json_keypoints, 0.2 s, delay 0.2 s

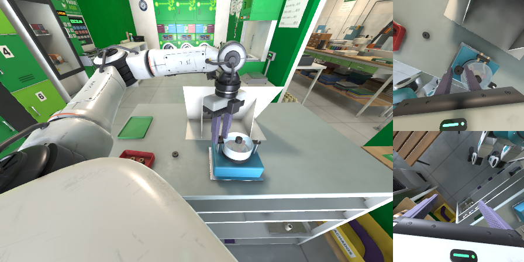R 397 -333 1139, 0 0 -100, 0 100 0, 128. L 429 272 1007, 0 0 -100, 99 -13 0, 36. Base. Head 48 39. Camera 127 64 1324, 52 58 -63, 74 -67 0
{"right": {"points": [397.0, -332.9, 1258.7, 396.8, -406.6, 1138.6, 397.0, -258.6, 1138.9]}, "left": {"points": [428.8, 272.1, 1126.8, 456.9, 268.4, 1006.8, 401.0, 275.5, 1006.8]}, "base": [0.0, 0.0, 0.000], "head": [0.837, 0.680]}

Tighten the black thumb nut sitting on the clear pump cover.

{"right": {"points": [396.9, -332.9, 1258.4, 396.7, -406.7, 1138.3, 397.0, -258.7, 1138.6]}, "left": {"points": [428.4, 271.9, 1126.8, 454.1, 284.1, 1006.9, 403.4, 259.4, 1006.8]}, "base": [0.0, -0.1, 0.000]}
